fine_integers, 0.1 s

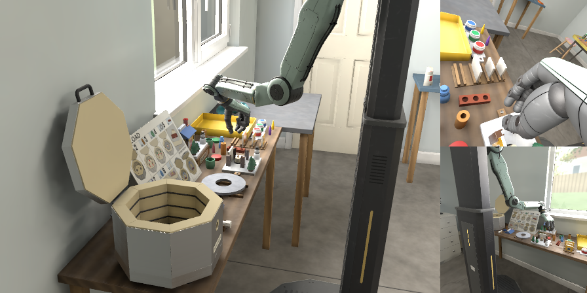R 449 -348 143, 8 -10 -99, -70 -72 2, 15, tips 19 39 149, 31 73 150, 8 73 150, -13 48 79. Base. Camera -12 1526 846, 25 -89 -38, -96 -27 1
44930,-34839,14257,28512,-11572,1639,1457,1927,3901,14901,3080,7278,15033,840,7260,14968,-1327,4845,7942,0,0,0

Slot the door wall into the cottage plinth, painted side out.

44962,-36028,14742,29458,-9335,1448,1501,1928,3903,14902,3085,7350,15038,842,7252,14970,-1327,4846,7870,-5,0,-2
